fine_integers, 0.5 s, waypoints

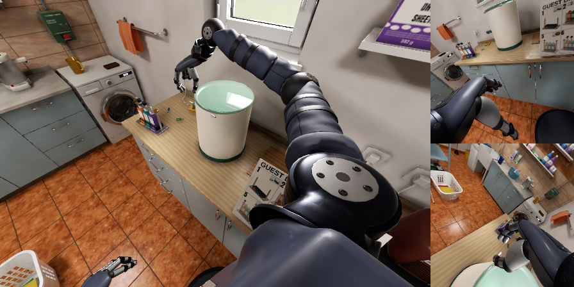R 622 -397 442, -1 0 -100, 88 47 -1, 35, tips 15 22 124, 24 71 125, 7 71 125, -10 40 66, -21 39 59. L 304 121 144, -18 -29 -94, -66 74 -10, 96, tips 15 12 123, 21 -106 124, 4 -106 125, -13 -107 122, -28 -104 102. Base. Head -44 47. Camera 109 -54 777, 49 -47 -73, -69 -72 0
62190,-39747,44233,-16085,-26887,76,3477,1463,2169,12427,2414,7143,12543,681,7149,12499,-971,4012,6594,-2106,3934,5940,30431,12085,14434,9971,-26739,3079,9600,1504,1200,12308,2110,-10565,12424,398,-10619,12530,-1255,-10691,12154,-2814,-10437,10222,0,0,0,-7662,8212

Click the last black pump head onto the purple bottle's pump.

61970,-39948,44302,-16065,-26902,40,3453,1475,2163,12429,2413,7158,12545,682,7205,12511,-975,3924,6551,-2117,3929,5919,30354,12002,14471,9971,-26759,3056,9600,1502,1198,12309,2112,-10565,12424,398,-10619,12530,-1257,-10691,12154,-2815,-10436,10223,-13,-1,-2690,-7661,8212
